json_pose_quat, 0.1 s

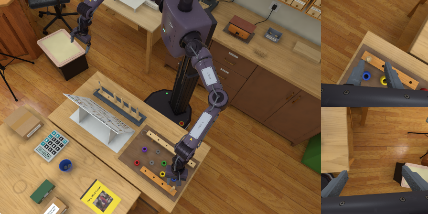R 633 -281 1112, 34 -3 -94, 57 -79 24, 110. L 390 756 1050, 20 31 -93, 85 -53 0, 40. Base. Camera 641 887 2326, -25 -40 -88, -92 38 9
{"right": {"position": [0.633, -0.281, 1.112], "rotation": [0.072, 0.932, 0.320, 0.157], "gripper": 0.110}, "left": {"position": [0.390, 0.756, 1.050], "rotation": [0.090, -0.859, -0.476, -0.164], "gripper": 0.040}, "base": [0.000, 0.000, 0.000]}

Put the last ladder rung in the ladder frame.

{"left": {"position": [0.386, 0.777, 1.037], "rotation": [0.095, -0.850, -0.491, -0.165]}}
